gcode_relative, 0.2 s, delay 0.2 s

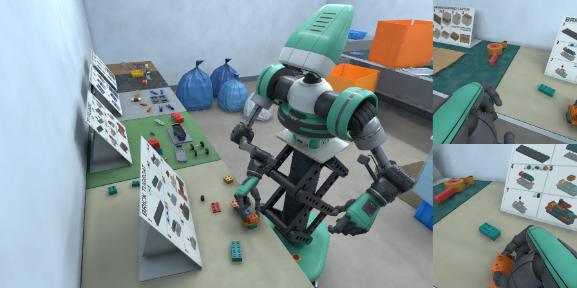R 483 181 54, 10 61 -79, 99 -15 0, 14, tips 15 26 124, 15 66 125, 7 45 63, -10 43 56, -22 42 51. L 374 398 154, 26 -54 -80, -90 -43 -1, 30, tips 16 -16 107, 16 -78 107, 6 -43 74, -10 -40 66, -22 -39 59. Base. Camera 955 679 754, -46 -72 -51, -84 54 0

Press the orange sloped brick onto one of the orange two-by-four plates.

T1 G91 G1 X-1.3 Y-0.4 Z-4.5 A0.0 B0.0 C0.0 S0.4
